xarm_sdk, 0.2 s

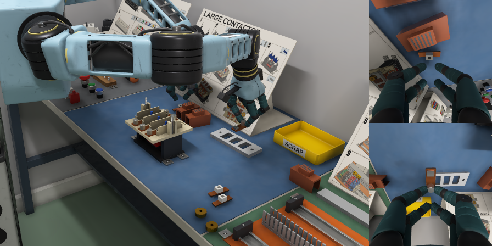R 554 -201 121, 24 14 -96, -36 93 4, 8, tips 19 -11 131, 19 13 131, -19 6 129, -19 -7 129. L 478 127 59, 2 40 -92, -100 6 1, 15, tips 19 16 131, 19 -16 131, -19 -16 131, -19 15 131. Base. Camera 8 -1178 681, 31 83 -47, 94 -34 3
right.set_servo_cartesian([554.1, -201.1, 121.2, 177.4, 15.6, -159.7])
right.set_gripper_position(62)
right.move_thumb(18.8, -11.2, 131.0)
right.move_index(18.6, 13.2, 130.8)
right.move_middle(-18.6, 6.3, 128.8)
right.move_ring(-18.6, -6.9, 128.8)
left.set_servo_cartesian([477.6, 127.0, 59.4, 179.7, 23.7, -93.4])
left.set_gripper_position(114)
left.move_thumb(18.8, 15.6, 131.0)
left.move_index(18.6, -15.5, 130.9)
left.move_middle(-18.6, -15.5, 130.7)
left.move_ring(-18.6, 15.3, 130.7)
base.move(0.0, 0.0, 0.0)

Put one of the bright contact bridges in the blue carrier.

right.set_servo_cartesian([481.8, -148.8, 132.4, 174.8, 13.1, -162.4])
right.set_gripper_position(0)
right.move_thumb(18.8, -6.2, 129.0)
right.move_index(18.6, 4.1, 127.8)
right.move_middle(-18.6, 4.2, 127.6)
right.move_ring(-18.6, -4.3, 127.6)
left.set_servo_cartesian([479.8, 130.5, 51.6, 180.3, 23.9, -91.6])
left.move_thumb(18.8, 15.0, 130.9)
left.move_index(18.6, -15.0, 130.9)
left.move_middle(-18.6, -15.0, 130.2)
left.move_ring(-18.6, 14.6, 130.0)
